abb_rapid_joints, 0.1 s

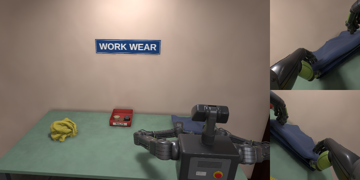R joints 56 53 -70 115 3 -49 73, 574 -164 57, 56 13 -81, 80 17 58, 32, tips 15 23 124, 21 70 125, 4 70 125, -12 69 121, -27 71 109. L joints 65 32 -82 109 -2 -69 81, 580 42 57, 57 -9 -82, -81 13 -58, 32, tips 15 -23 124, 21 -71 125, 4 -70 126, -12 -70 122, -27 -72 109. Torso joints 331. Base. Camera -869 314 994, 92 7 -37, 8 -100 0
T_ROB_R: MoveAbsJ [55.8,53.3,-70.1,115.4,3.1,-48.6,73.1], vmax, fine, tool0;
T_ROB_R: g_MoveTo 32.1;
T_ROB_R: Set_thumb [14.8,23.4,124.5];
T_ROB_R: Set_index [20.7,70.4,125.2];
T_ROB_R: Set_middle [4.0,70.5,125.4];
T_ROB_R: Set_ring [-12.3,69.0,121.2];
T_ROB_R: Set_little [-27.2,71.1,108.9];
T_ROB_L: MoveAbsJ [65.1,31.7,-81.7,109.5,-1.6,-68.5,80.5], vmax, fine, tool0;
T_ROB_L: g_MoveTo 32.1;
T_ROB_L: Set_thumb [14.7,-23.4,124.4];
T_ROB_L: Set_index [20.9,-70.6,125.5];
T_ROB_L: Set_middle [3.9,-70.4,125.6];
T_ROB_L: Set_ring [-12.0,-69.8,121.7];
T_ROB_L: Set_little [-27.3,-71.9,109.0];
Set_torso [330.9];
Set_base [0.0,0.0,0.0];

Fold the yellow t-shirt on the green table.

T_ROB_R: MoveAbsJ [56.1,53.3,-70.1,115.5,3.5,-48.7,72.9], vmax, fine, tool0;
T_ROB_R: g_MoveTo 30.3;
T_ROB_R: Set_thumb [14.8,23.6,124.5];
T_ROB_R: Set_index [20.8,70.1,125.3];
T_ROB_R: Set_middle [4.1,70.3,125.5];
T_ROB_R: Set_ring [-12.3,69.5,121.1];
T_ROB_R: Set_little [-27.0,71.5,108.8];
T_ROB_L: MoveAbsJ [65.3,31.5,-81.4,109.6,-1.3,-68.9,80.4], vmax, fine, tool0;
T_ROB_L: g_MoveTo 31.0;
T_ROB_L: Set_thumb [14.7,-23.8,124.4];
T_ROB_L: Set_index [21.0,-70.2,125.4];
T_ROB_L: Set_middle [3.8,-70.1,125.6];
T_ROB_L: Set_ring [-12.1,-70.4,121.8];
T_ROB_L: Set_little [-27.1,-72.2,108.9];
Set_base [-0.1,0.3,0.0];
